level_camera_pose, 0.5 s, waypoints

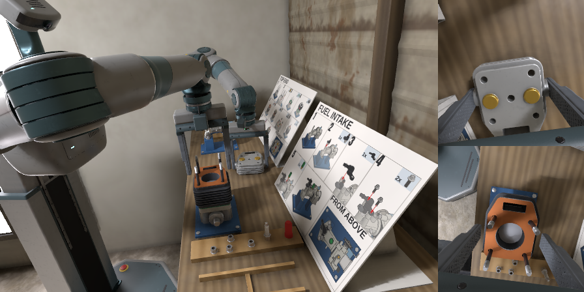R -70 334 649, 0 100 1, 100 -1 6, 98. L 59 473 899, 0 100 0, -99 0 11, 112. Base. Camera 493, -5 39 92, 99 13 0
R482584412500600501600499506098 L515618475500600500401500511112 B500500500

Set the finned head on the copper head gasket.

R492569400501600501600500490098 L511601468500600499400500509102
